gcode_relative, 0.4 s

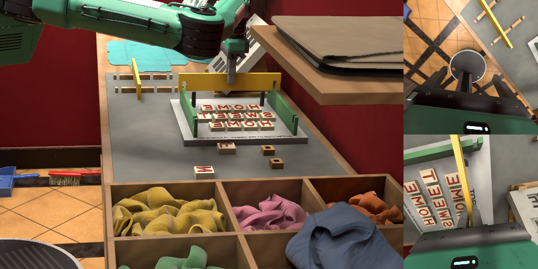R 619 -333 111, 0 0 -100, 48 88 0, 9. L 358 83 284, 0 0 -100, 17 -99 0, 110. Base. Camera -551 -1678 636, 58 73 -37, 79 -61 4

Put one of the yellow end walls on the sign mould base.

T1 G91 G1 X4.4 Y13.4 Z-0.4 A0.0 B0.0 C0.0 S0.0
